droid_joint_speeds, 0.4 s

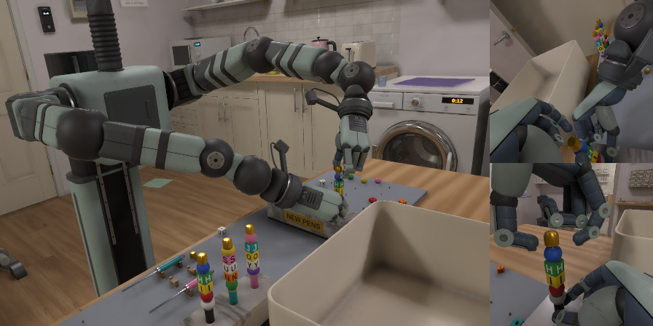R joints 91 10 70 60 15 -4 -18, 663 93 67, -6 74 -67, 100 8 0, 1, tips 12 28 104, 14 48 106, 6 37 56, -8 35 50. L joints 111 13 38 43 6 -56 -50, 663 99 140, -20 -17 -96, -67 74 1, 18, tips 14 -17 91, 14 -60 92, 6 -37 60, -8 -33 54. Torso joints 643. Base. Camera 1002 -510 410, -66 68 -32, 74 67 -8

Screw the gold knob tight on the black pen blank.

[0.00, 0.00, 0.00, 0.01, 0.00, 0.00, 0.00, 1.00, 0.000, 0.000, 0.000, 0.000, 0.000, 0.000, 0.000, 0.000, 0.000, 0.000, 0.000, 0.000, 0.12, 0.07, 0.01, 0.26, 0.10, 0.26, 0.12, 0.79, 0.000, 0.000, 0.000, 0.000, 0.000, 0.000, 0.000, 0.002, 0.005, 0.000, -0.001, 0.003, 0.000, 0.000, 0.000, 0.000]
